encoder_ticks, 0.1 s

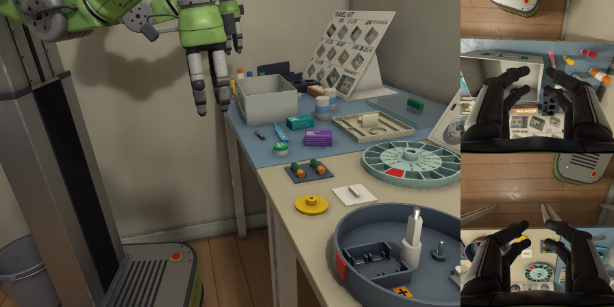R joints 22 -26 82 58 119 149 -6, 432 -343 996, 0 1 -100, -22 97 1, 24, tips 18 -20 147, 18 20 147, -18 20 147, -18 -19 146. L joints 15 -22 70 71 75 -165 -17, 438 290 999, 0 1 -100, -22 98 1, 24, tips 18 20 147, 18 -20 147, -18 -20 147, -18 20 147. Torso joints 791. Base. Camera 511 -889 1147, -9 91 -41, 99 6 -11
2300,1749,2981,2703,3406,3743,1981,24,18,-20,147,18,20,147,-18,20,147,-18,-19,146,2216,1793,2846,2853,2901,170,1857,24,18,20,147,18,-20,147,-18,-20,147,-18,20,147,791,0,0,2048

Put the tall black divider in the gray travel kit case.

2285,1749,2983,2702,3397,3747,1991,25,18,-21,146,18,20,147,-18,20,147,-18,-20,146,2229,1812,2828,2849,2903,173,1843,24,18,20,147,18,-20,147,-18,-20,147,-18,20,147,791,15,27,2087
